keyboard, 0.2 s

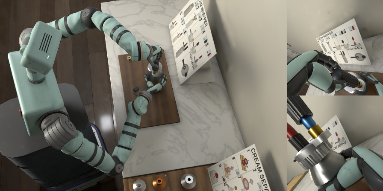R 20 1335 847, -7 9 99, 100 0 7, 77, tips 13 -5 104, 18 85 105, 4 83 106. L 22 1157 811, 1 100 3, -57 3 -82, 23, tips 14 -21 104, 20 -56 105, 5 -56 105. Base. Camera 1469, -2 88 48, 100 3 0

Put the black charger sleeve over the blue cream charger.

R> x15 L> f11 w1 x15
